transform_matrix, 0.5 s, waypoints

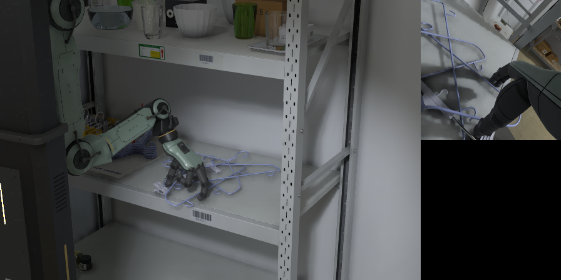R 426 -175 28, 0 14 -99, -8 -99 -14, 107, tips 19 -7 149, 31 119 150, 8 119 150, -13 48 79. Base. Camera -1274 -1101 901, 84 41 -35, 44 -90 -1
matrix: 0.997 -0.077 -0.001 0.426 -0.076 -0.988 0.137 -0.175 -0.012 -0.136 -0.991 0.028; gripper: 0.107; thumb: 0.019 -0.007 0.149; index: 0.031 0.119 0.150; middle: 0.008 0.119 0.150; ring: -0.013 0.048 0.079
base: 0.000 0.000 0.000

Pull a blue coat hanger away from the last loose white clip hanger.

matrix: 0.997 -0.077 -0.001 0.427 -0.076 -0.988 0.137 -0.175 -0.011 -0.136 -0.991 0.028; gripper: 0.089; thumb: 0.019 0.002 0.149; index: 0.031 0.108 0.150; middle: 0.008 0.109 0.150
